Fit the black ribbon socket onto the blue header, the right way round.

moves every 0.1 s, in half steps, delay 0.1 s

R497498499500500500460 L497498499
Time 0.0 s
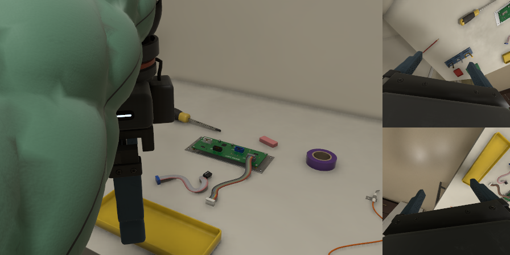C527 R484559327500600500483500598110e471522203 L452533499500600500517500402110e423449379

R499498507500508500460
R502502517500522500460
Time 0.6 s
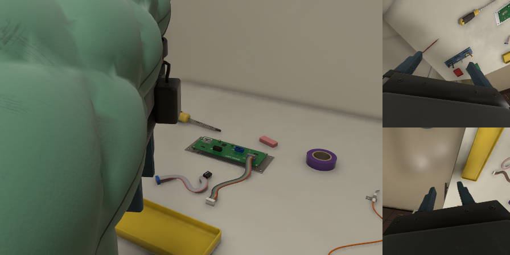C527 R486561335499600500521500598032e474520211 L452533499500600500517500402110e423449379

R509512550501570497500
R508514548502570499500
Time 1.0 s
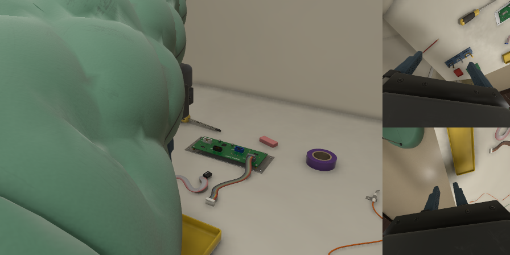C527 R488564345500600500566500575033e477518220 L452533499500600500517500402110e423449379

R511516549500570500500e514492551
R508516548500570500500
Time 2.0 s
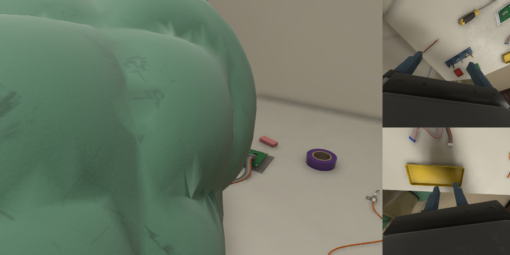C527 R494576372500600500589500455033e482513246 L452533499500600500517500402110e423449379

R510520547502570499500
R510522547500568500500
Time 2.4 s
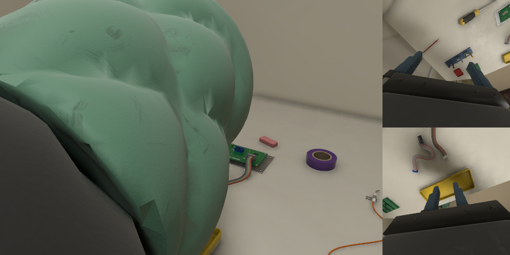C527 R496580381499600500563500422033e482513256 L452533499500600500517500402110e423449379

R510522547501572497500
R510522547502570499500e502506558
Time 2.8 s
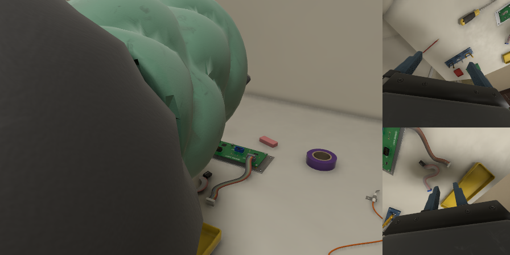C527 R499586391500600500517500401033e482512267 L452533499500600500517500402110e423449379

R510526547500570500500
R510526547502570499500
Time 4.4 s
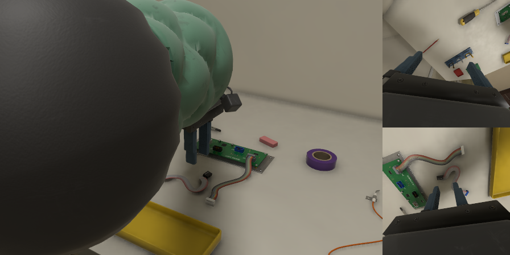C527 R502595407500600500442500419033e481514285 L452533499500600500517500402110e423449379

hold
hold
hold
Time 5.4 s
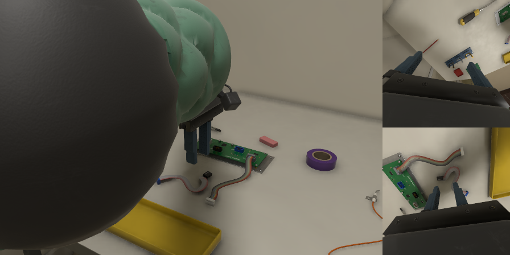C527 R502595407504600496442499419033e480512287 L452533499500600500517500402110e423449379

R509500500477500474500
R507500501473498471500
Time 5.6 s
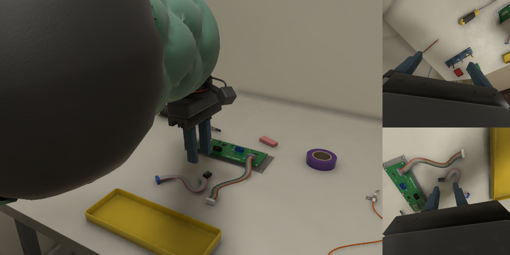C527 R503596408513599488442498419033e478509293 L452533499500600500517500402110e423449379

R508498498472498470500
R508500498472498470500
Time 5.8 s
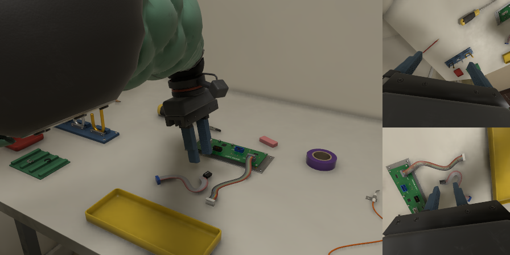C527 R504596408523595479442496419033e475505299 L452533500500600500517500402110e423449379

R506500499473500471500e466482580
R504500500473500471500
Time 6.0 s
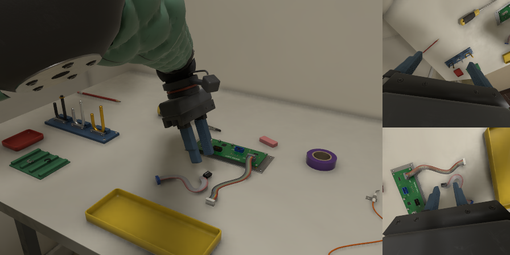C527 R505596408532590470442494419033e471502306 L452533499500600500517500402110e423449378

R503500501474500469500
R504502498474498469500e473514572
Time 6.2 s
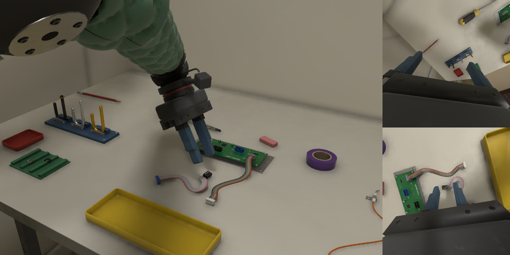C527 R506597408542583462441493420033e467499314 L452533499500600500517500402110e423449378

R504502498473498471500e485536561
R501504497473500471500
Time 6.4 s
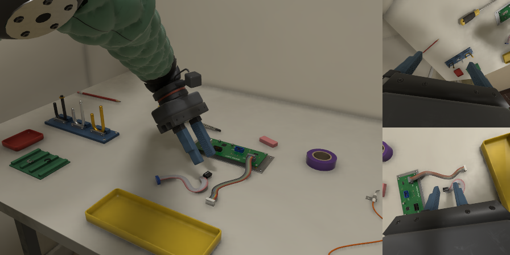C527 R506597408550574455441491420033e465501319 L451533500500600500517500402110e423449378

R501506497473500471500e476532568
R499504498475498471500
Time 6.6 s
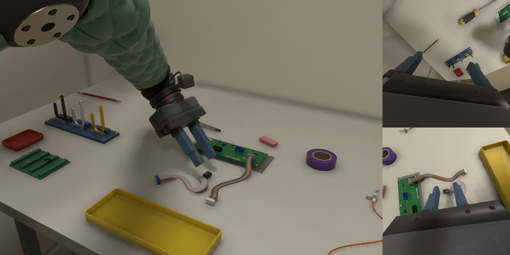C527 R507598408557564448440490421033e462502325 L452533499500600500517500402110e423449378

R499504498477498474500e484540554
R497500499482500480500e495544537
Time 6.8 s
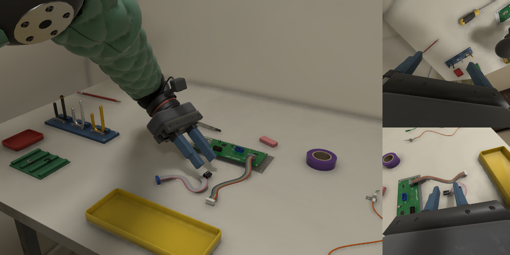C527 R507599408563553444439489421033e460504330 L452533500500600500517500402110e423449378

R499502498489500488500e504546520
R498500496494500494500
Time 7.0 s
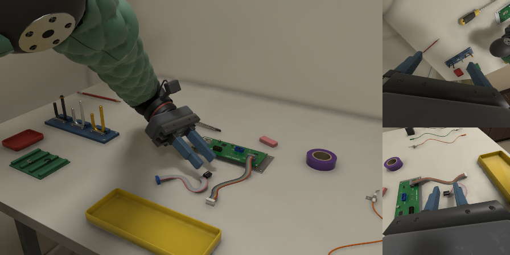C527 R507599408566547441439488422033e460507332 L452534499500600500517500402110e423449378

R498498496
hold
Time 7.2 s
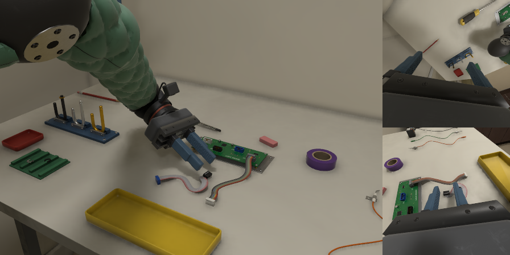C527 R507599408566547441438488422033e460508332 L452533499500600500517500402110e423449378

hold
hold
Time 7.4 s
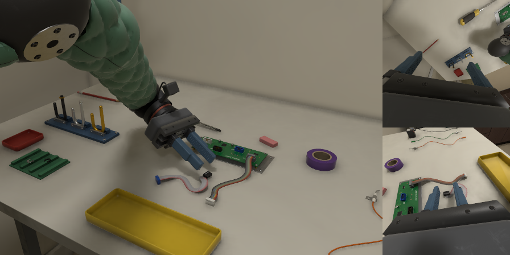C527 R507599408566547441439488422033e460508332 L452533499500600500517500402110e423449378

hold
hold
hold
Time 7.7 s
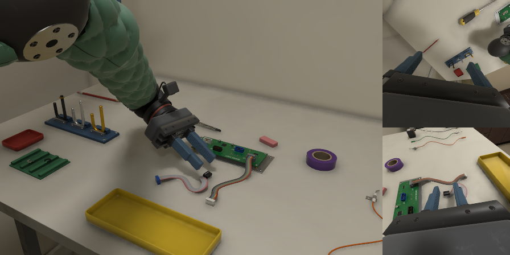C527 R507599408566547441439488422033e460508332 L452533499500600500517500402110e423449378

hold
R499504498501500497492
R499514498503500496500
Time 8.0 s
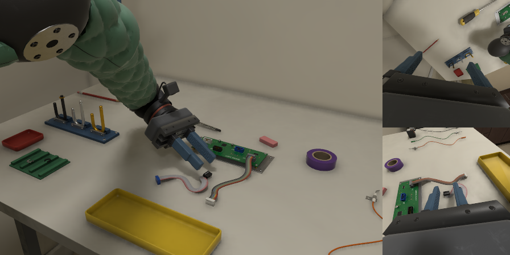C527 R507600408566546441438489422033e460508332 L452533499500600500517500402110e423449378

R498520501504500495500
R500520500505500493500
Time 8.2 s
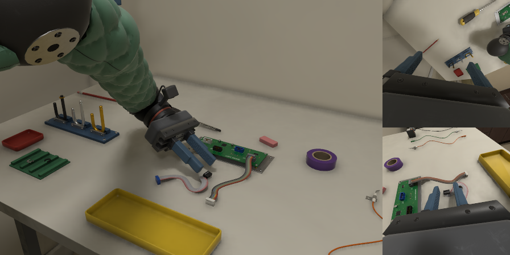C527 R507602409567546442438492422025e460509333 L452533499500600500517500402110e423449378

R499516498
R498510496503502496500
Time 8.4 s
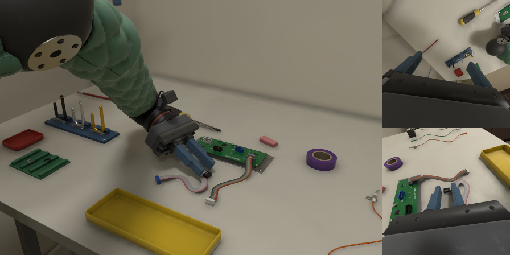C527 R507604409568545442438493422025e460511333 L452533499500600500517500402110e423449378

hold
R496500497502500499500
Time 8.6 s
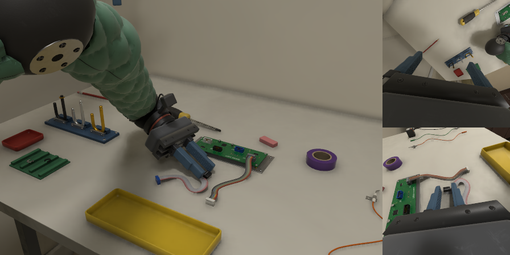C527 R507605409568545442437494422025e460511333 L452533499500600500517500402110e423449378

hold
R499496498500500500475
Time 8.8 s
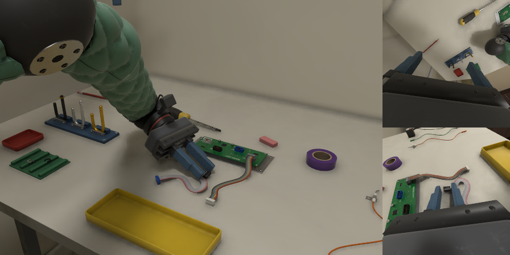C527 R507605409568545442438495422025e460511333 L452533499500600500517500402110e423449378

hold
hold
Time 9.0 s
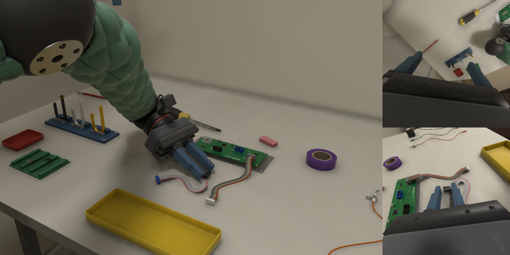C527 R507605409568545442437494422017e460511333 L452533499500600500517500402110e423449378

hold
hold
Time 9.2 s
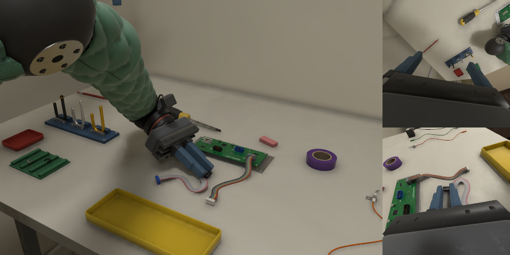C527 R507605409568545442437494422016e460511333 L452533499500600500517500402110e423449378

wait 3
R499480498501498502500
R500464500500494504500
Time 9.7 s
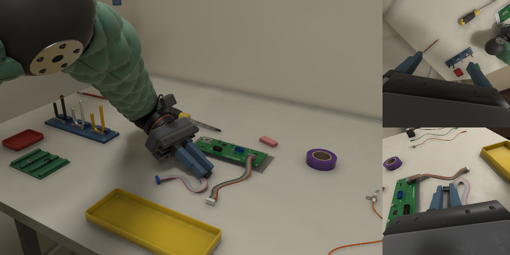C527 R507604409568545442438494422016e460511333 L452533499500600500517500402110e423449378

R503454501499486514500
R505458502497478524500
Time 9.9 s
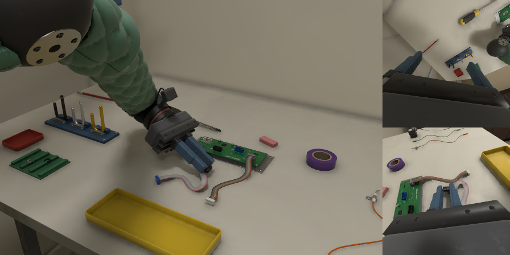C527 R507600409569548445442491419016e461507331 L452533499500600500517500402110e423449378

R509460504498474529500
R510464506496474530500
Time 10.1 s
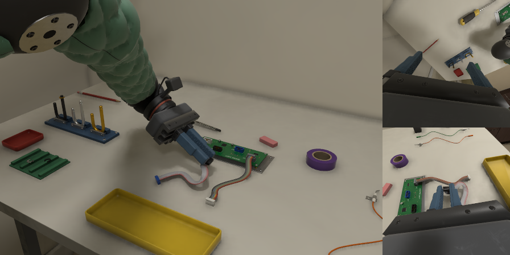C527 R509596410568554451451485414016e462503326 L452533499500600500517500402110e423449378

R511466508495474528500
R515468510498472529500
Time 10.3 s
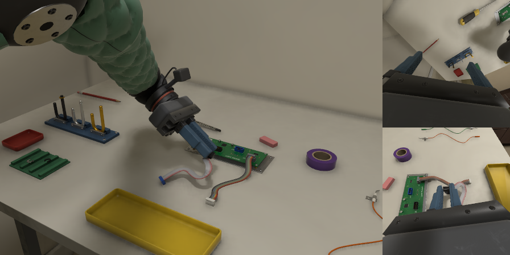C527 R510592411566560456461478411016e463501322 L452533499500600500517500402110e423449378

R515474510498472529500
R517474511498472529500
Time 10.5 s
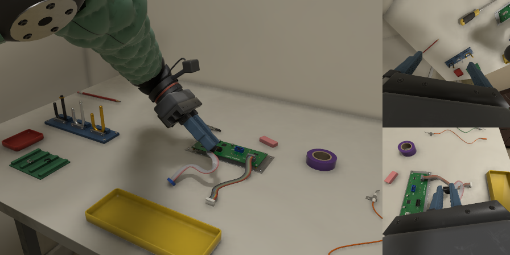C527 R512590412564567462473473408016e465500318 L452533500500600500517500402110e423449378

R516478512498474529500
R518478513498472529500
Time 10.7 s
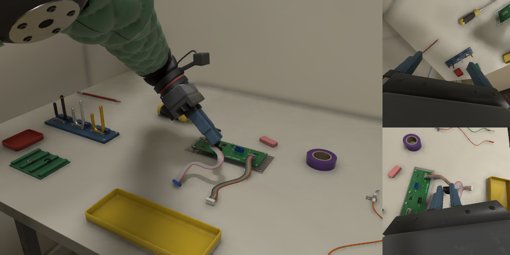C527 R514587414559574468487469406016e467500315 L452533499500600500517500402110e423449378

R518482513498472529500
R519484514498472529500
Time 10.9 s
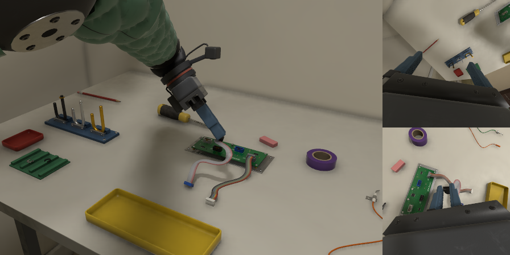C527 R516586416554580473500467405016e468501312 L452533499500600500517500402110e423449378

R519488514497474527500
R519492514496472530500
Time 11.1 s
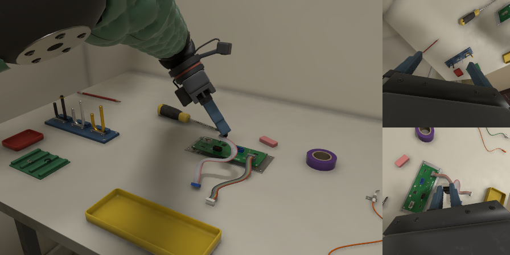C527 R518585417550583475510467406016e470503310 L452533499500600500517500402110e423449378

R519494514498474529500
R519494514497474527500
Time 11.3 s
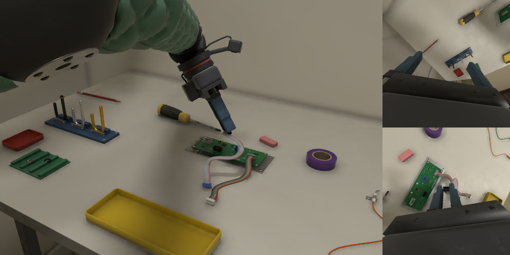C527 R520585419543588478522467408016e471506310 L452533499500600500517500402110e423449378

R519496514497474527500
R519498514498472529500
